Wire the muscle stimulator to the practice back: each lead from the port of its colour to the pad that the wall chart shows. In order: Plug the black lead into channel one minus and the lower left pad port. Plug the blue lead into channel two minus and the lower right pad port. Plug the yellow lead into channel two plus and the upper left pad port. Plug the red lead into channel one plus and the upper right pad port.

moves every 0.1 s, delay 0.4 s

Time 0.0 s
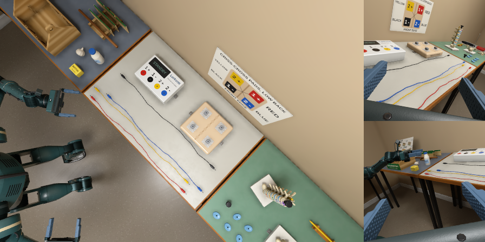C581 R366739176501511599600501499110e320793114 L364746309599507491492495400110e244768341

hold
R500499500 L500498500
R500494500e500494500 L500494500e500494500
R500488500e500488500 L500489500e500488500
R500483500e499482500 L500483500e500483499
R500479500e500479500 L500479500e500479500
R500474500e502475499 L500474500e501475501
R500473500e503475499 L500473500e501473502
R500475500e501476499 L500475500e501476501
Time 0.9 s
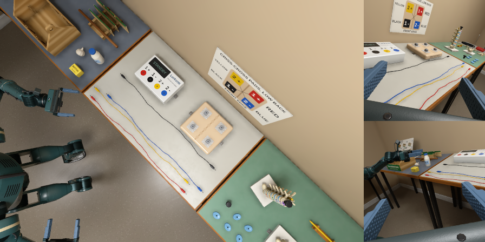C581 R366735176501511599600501499110e320790114 L364743309599507491492495400110e244765341

R500478500e500478500 L500478500e500478500
R500479500e500479500 L500479500e500479500
R500478500e500479500 L500478500e500478500
R500477500e500478500 L500477500e500478500
R500478500e500478500 L500478500e500478500
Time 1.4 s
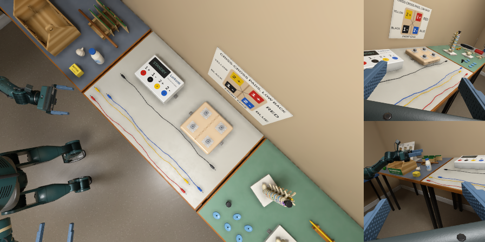C581 R366722176501511599600501499110e321778113 L364730309599507491492495400110e245753342

R500480500e499479500 L500480500e500479500
R500479500e500479500 L500479500e500479500
R500479500e500479500 L500479500e500479500
R500479500e500479500 L500479500e500479500
R500480500e499480501 L500480500e500480500
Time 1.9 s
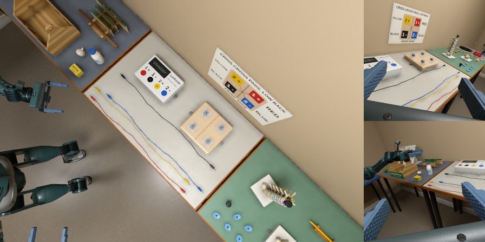C581 R366711176501511599600501499110e321767113 L364718309599507491492495400110e245741342

R500479500e499479501 L500480500e500480499
R500478500e500478500 L500478500e500478500
R500478500e500478500 L500478500e500478500
R500480500e499480501 L500480500e500480500
R500484500e496482502 L500485500e499483498
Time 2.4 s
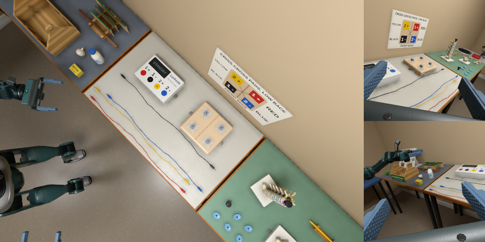C581 R366700176501511599600501499110e321756113 L364708309599507491492495400110e245730342

R500490500e496488502 L500489500e499488498
hold
hold
hold
hold
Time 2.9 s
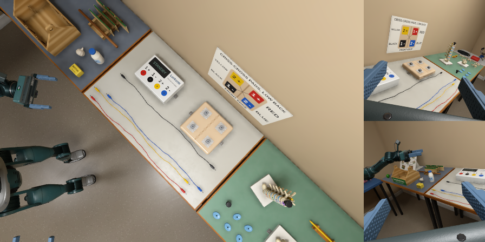C581 R366690176501511599600501499110e321745114 L364698309599507491492495400110e244720342

hold
R500499500
B504498502
B510494507
B518490512
B526485517
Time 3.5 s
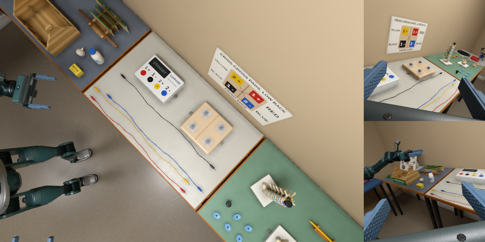C581 R366690176501511599600501499110e320744114 L364697309599507491492495400110e244719341

B534482521
B540478526
B545475529
B551472533
B556471536
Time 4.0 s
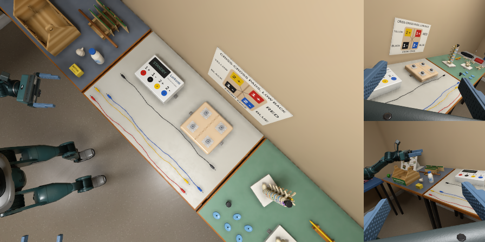C581 R376689178498511599600501502110e331744114 L370697311600506495496495400110e248719339

B560469539
B562467540
B564466541
B566465542
B566466542
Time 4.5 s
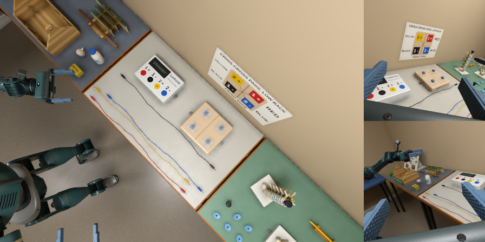C581 R404689185487511599599501513110e368744118 L384697317600506505506495400110e261719332

B564466542
B561468540
B559469539
B556471535
B551473532
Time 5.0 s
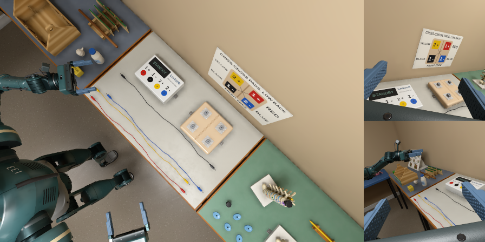C581 R448690203471511595596501529110e419744129 L407697329597507522522495403110e281719325

B545475529
B538479526
B532482521
B525486516
B518490511
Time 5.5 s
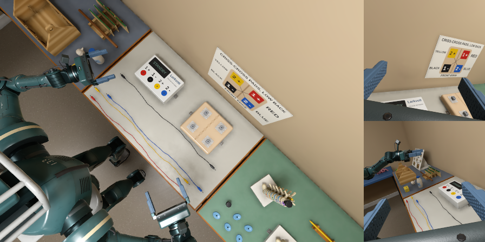C581 R478689221460511591592501540110e462744145 L422697341594507533533495406110e299719321

B510495507
hold
hold
hold
hold
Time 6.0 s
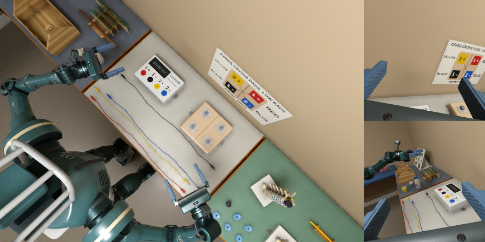C581 R495689233454511588588501547110e484744156 L430697349591507540540495409110e309719320

hold
hold
hold
R501502502498501499500 L499507501503501501500
R502504504496501497494 L498515503507501503492
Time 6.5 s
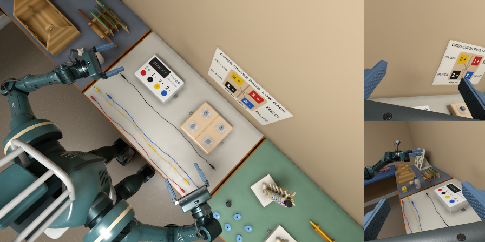C581 R495689233453511588588501547110e485744157 L430697349591507540541495409110e309719320

R504508508492502493500 L496529505512503506500
R506511511489503490492 L495541507517505508488
R508514513487504488500 L494551508520507510500
R509516514485504488494 L493555508521509510491
R510517513484504488500 L493555508519512510500
R511518512484504487494 L493554507516513511493
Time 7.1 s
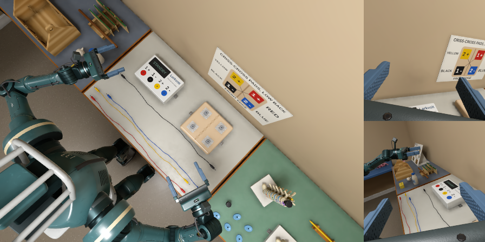C581 R496691235455518588589500545104e487741156 L429703350592507539539505408102e306718318

R510518511485504488500 L493546505512513510500
R510517509486504489494 L494538504509512509494
R509517508488503489500 L494531503506510508500
R509517507488503490494 L495528503504509508493
R509517506488503490500 L494528503502510508500
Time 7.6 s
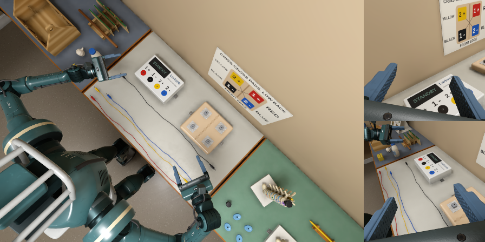C581 R500699242469549581591491540086e496728152 L426731354596512525518542411079e303713317

R510517505488503490493 L494529503501511509492
R511520505487502490500 L493529502500511510500
R512522504486502489491 L493528501499511511489
R512524503485502488500 L492528501496512513500
R513526502485503488490 L491527501494512515484
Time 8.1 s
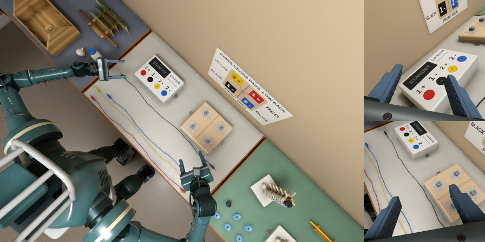C581 R505708246485572568591483538074e502717152 L423748356597524508494553415066e306708322

R514528501484502488500 L490526500493512518500
R515529500484502488489 L489524499492513521486
R515531498484501489500 L489521499492513524500
R515533496484501489487e504496509 L489518500493512526500
R515534494484500489500 L490514500497510528500
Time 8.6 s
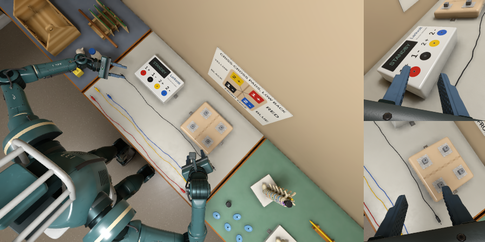C581 R512720248503588548589475539049e506715160 L419763357589543487466545418039e313708326

R516535492483500489495 L490512500501509530500
R515536492484499491500 L491510501506507530500
R515536491484499492500 L492510503509506529500
R514537489484499492500 L493509504513505527500
R514538489483498493500e500504510 L494508505517504526500
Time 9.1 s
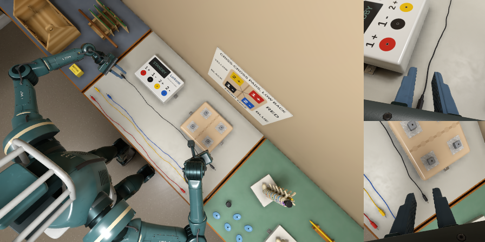C581 R520737247523595520584470545026e508714167 L413773357558573464436514425025e325710333

R514539488482497494500e501501511 L495507506520502525500
R515538487482497495500e502499513 L496507507521501523500
R514538487481496496500e502500515 L497508508523501521500
R513536487481495498500e502500518 L497507508524501520500
R511532489482495499500e501500519 L498505507524501517500
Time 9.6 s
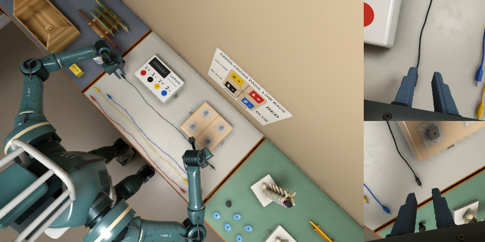C581 R527756242536593492579474555024e508718172 L409778359512597477427493432025e338707338

R509527490484495500500e500502519 L499504506523501515500
R506518494488496501500e499502515 L500503505517500510500
R504510497493498501500e500500510 L500502503510500506500
R502504498497499500500 L498501502505500503500
R500502499
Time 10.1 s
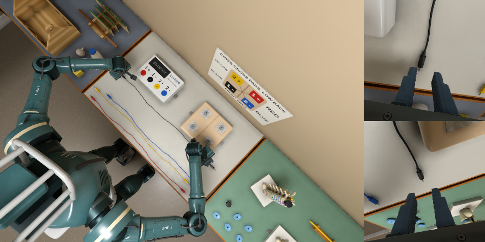C581 R534775235543583465573491567024e508718180 L408782363475595518429495429025e351707340

hold
hold
R503506497 L499507500499501500500
R507512493 L498513501499502500500
R509519490 L497519501500503500500
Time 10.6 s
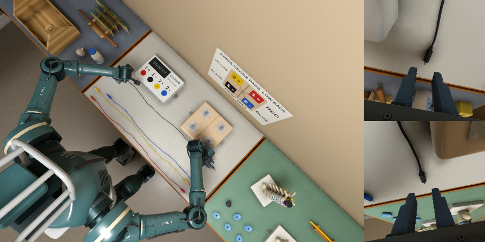C581 R536781233544579457571500571024e508718185 L407782364466587535429500429025e356708339

R509523490500501501500 L497521501500503500500
R506523493 L498521500
R503519497 L499516501
R501513499 L500511500
R501508500 L500507500
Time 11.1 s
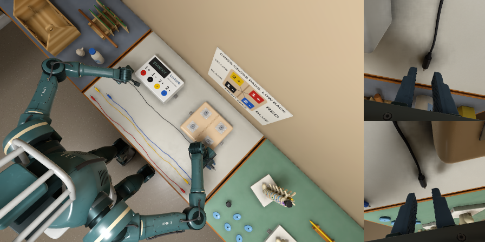C581 R539787230543579456571500571024e508719184 L407788364466587535427500431025e357710339

R500504500
hold
hold
R498502502500499500495 L501502499499500500495
R497501503500499501476 L501501499499500500476
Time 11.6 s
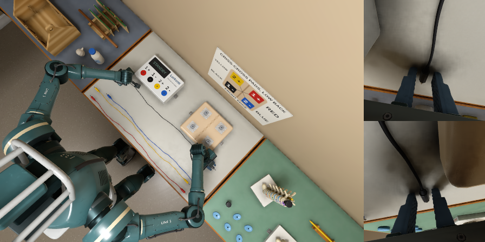C581 R540793229543579456571500570024e507722184 L406794365467587535427500432024e358713338

R497501503500500501500
hold
hold
R499500501 L500500499
R498495502 L502494498500500499500
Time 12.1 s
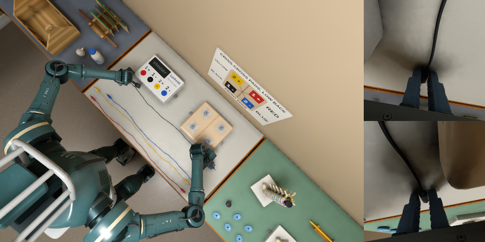C581 R540793229543579456571500570012e507722184 L407794365467588535427500432011e358713338

R497488505502500500500 L504486498502499497500
R495481508509501496500 L509475497506496491500
R493477511516503493500 L513469495509493484500
R489473515521504493500 L519464492510491478500
R486470520524505493500 L524462490510490474500
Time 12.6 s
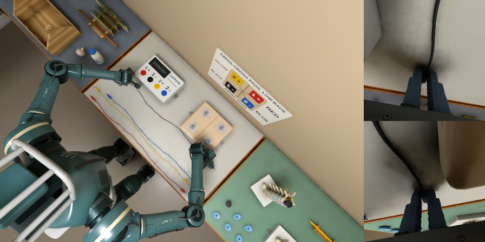C581 R539793230543579456571500570011e507722185 L407793364467588535427500432010e357713338

R483470525526506494500 L529464488508490472500
R481471529526506496500 L531467487506490471500
R479472532527506499500 L531472487503490471500
R478474534527506501500 L531475487500492470500
R477476535527506503500 L530479488498493469500
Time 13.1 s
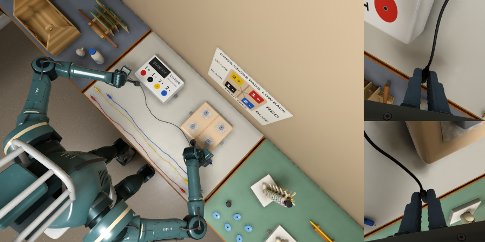C581 R534779238551584481574469560011e508718176 L416775360494588546444535425010e349707339

R477478536526506504500 L528482489495495469500
R477481536526506506500 L526486489492496470500
R477484535526505508500 L524488490489498472500
R478486533525504511500 L522491491487499473500
R480488530524503513500 L519493493485500475500
